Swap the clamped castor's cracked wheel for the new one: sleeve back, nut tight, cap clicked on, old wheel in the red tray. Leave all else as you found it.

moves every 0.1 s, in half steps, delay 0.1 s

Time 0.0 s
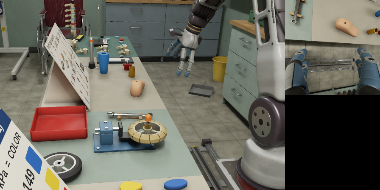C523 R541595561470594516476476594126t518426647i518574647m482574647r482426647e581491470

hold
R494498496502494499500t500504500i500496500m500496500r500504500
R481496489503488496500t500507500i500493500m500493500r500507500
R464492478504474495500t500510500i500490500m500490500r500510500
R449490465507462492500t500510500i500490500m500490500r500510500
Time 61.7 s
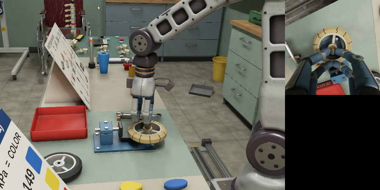C523 R506614471500600500492500400007t519489646i518512646m482506643r482495643e576501435

R500500491500444500500
R501500497500480500500
hold
hold
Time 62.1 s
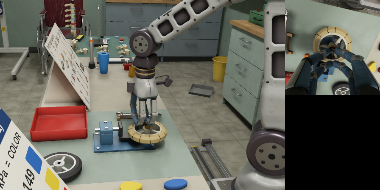C523 R506614469500600500538500408007t519489646i518512646m482506643r482495643e577501434

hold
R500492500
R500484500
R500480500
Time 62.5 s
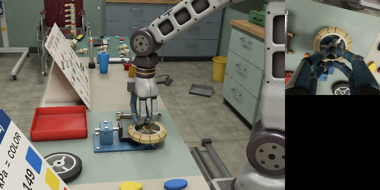C523 R506613469500600500538500408007t519489646i518512646m482506643r482495643e578501434

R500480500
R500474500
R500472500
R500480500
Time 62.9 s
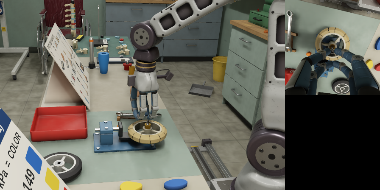C523 R506609469500600500538500408005t519490646i518511645m482506643r482495643e580501433

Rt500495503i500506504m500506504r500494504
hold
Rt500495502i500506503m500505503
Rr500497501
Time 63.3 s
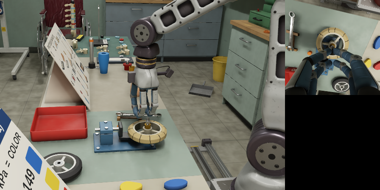C523 R506607469500600500538500408004t519490647i518510646m482510646r482490646e581501432

R497500504500526500500t500497500i500504500m500503500r500496500
R497500511500572500500t500494500i500506500m500506500r500493500
R497500517499608498500t500493500i500507500m500507500r500493500
R501500520499622498500t500495500i500505500
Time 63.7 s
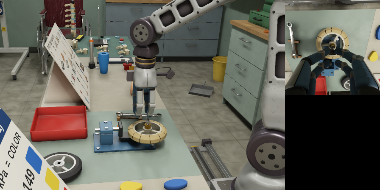C523 R505607470500600500508500400014t519485647i518515647m482514646r482485647e581501433

R506500520500624500500
R511500517500626500500
R514502513500626500500
R514506511500624500500
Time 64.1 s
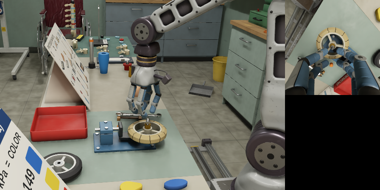C523 R507607474500600500429500430021t519481647i518518647m482519647r482482647e580501434

R518510509500624500500
R520514503500624500500
R520514499500626500500
R518512495500624500500
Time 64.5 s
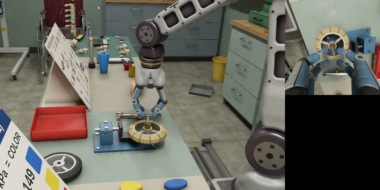C523 R510609475500600500400500509021t519481647i518518647m482519647r482482647e581501433

R516512492500624500500
R514512488500624500500
R512512485500626500500
R509512482500626500500
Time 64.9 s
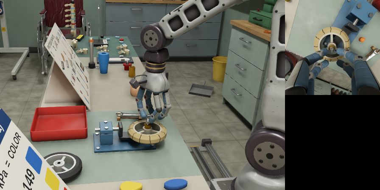C523 R514612473500600500443500582021t519481647i518518647m482519647r482482647e583500432

R503512480500624500500
R499512480498624501500
R496510484498612501500t500504500i500496500m500497500r500504500
R496506488500586500500t500505500i500495500m500495500r500505500
